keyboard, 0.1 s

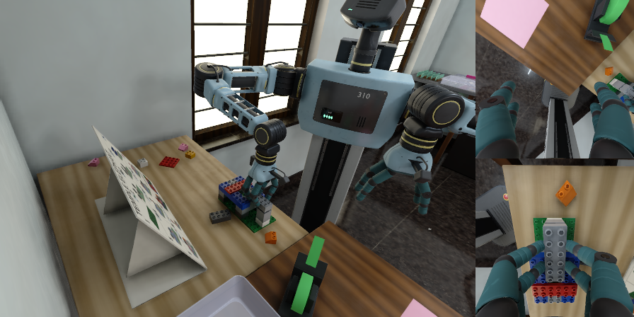R 107 535 641, -2 100 -1, -77 -2 -63, 25, tips 19 -20 130, 19 21 130, -19 21 131, -19 -20 130. L 379 372 474, 0 100 0, -97 0 25, 112, tips 19 66 131, 19 -66 131, -19 -66 131, -19 66 131. Base. Camera 624, 4 53 85, 100 -8 0

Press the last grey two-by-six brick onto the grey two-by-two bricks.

R> f1 x15
